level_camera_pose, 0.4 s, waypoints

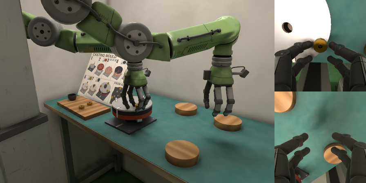R 268 266 628, 0 100 0, 3 0 -100, 49, tips 18 -33 147, 18 33 146, -18 33 147, -18 -32 147. L -12 297 739, 0 100 0, 73 0 -68, 34, tips 18 25 146, 18 -25 146, -18 -25 147, -18 25 147. Base. Camera 406, -1 30 95, 100 2 0
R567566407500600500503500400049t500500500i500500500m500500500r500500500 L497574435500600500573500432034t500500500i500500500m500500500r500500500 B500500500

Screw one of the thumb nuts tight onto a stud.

R567566407500600500503500400050 L496574436499600500537500407028t500497500i500502500m500511500r500491500
